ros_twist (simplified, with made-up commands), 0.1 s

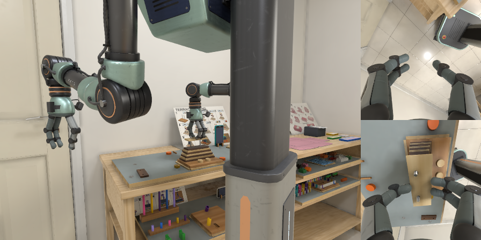R 312 -355 131, -4 2 -100, -91 41 5, 34, tips 0 -26 130, 12 25 131, -12 25 131. L 436 198 191, 0 0 -100, -96 -27 0, 48, tips 0 33 146, 12 -32 146, -12 -32 146. Base. Camera -258 481 326, 62 -78 -10, -78 -62 -2

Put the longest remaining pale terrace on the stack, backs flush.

right_twist: {linear: {x: 0.000, y: 0.000, z: 0.000}, angular: {x: 0.00, y: 0.00, z: 0.00}}
right_gripper: {position: 0.020}
right_thumb: {thumb_x: 0.000, thumb_y: 0.000, thumb_z: 0.000}
right_index: {index_x: 0.000, index_y: 0.000, index_z: 0.000}
right_middle: {middle_x: 0.000, middle_y: 0.000, middle_z: 0.000}
left_twist: {linear: {x: 0.000, y: 0.000, z: 0.000}, angular: {x: 0.00, y: 0.00, z: 0.00}}
left_gripper: {position: 0.049}
left_thumb: {thumb_x: 0.000, thumb_y: 0.000, thumb_z: 0.000}
left_index: {index_x: 0.000, index_y: 0.000, index_z: 0.000}
left_middle: {middle_x: 0.000, middle_y: 0.000, middle_z: 0.000}
cmd_vel: {linear: {x: 0.000, y: 0.000}, angular: {z: 0.00}}
